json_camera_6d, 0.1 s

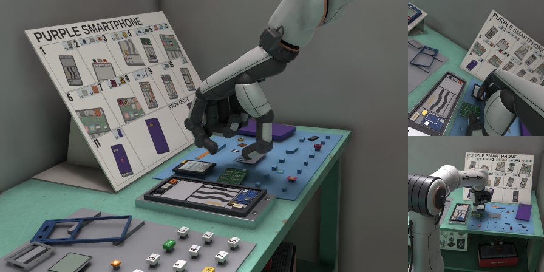R 43 34 841, 3 97 24, -85 -11 52, 29, tips 23 30 158, 24 99 156, 9 61 106, -14 57 94, -30 56 85. Base. Camera 1098, -5 -95 -30
{"arm": {"position": [0.043, 0.034, 0.841], "rotation": [-0.533, 0.215, -0.818, -0.846, -0.107, 0.523], "gripper": 0.029, "thumb": [0.023, 0.030, 0.158], "index": [0.024, 0.099, 0.156], "middle": [0.009, 0.061, 0.106], "ring": [-0.014, 0.057, 0.094], "little": [-0.030, 0.056, 0.085]}, "base": [0.000, 0.000, 0.000]}

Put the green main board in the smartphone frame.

{"arm": {"position": [0.045, 0.037, 0.840], "rotation": [-0.509, 0.204, -0.836, -0.861, -0.107, 0.498], "gripper": 0.025, "thumb": [0.024, 0.033, 0.155], "index": [0.024, 0.098, 0.156], "middle": [0.009, 0.061, 0.106], "ring": [-0.015, 0.057, 0.093], "little": [-0.030, 0.055, 0.085]}, "base": [0.000, 0.000, 0.000]}
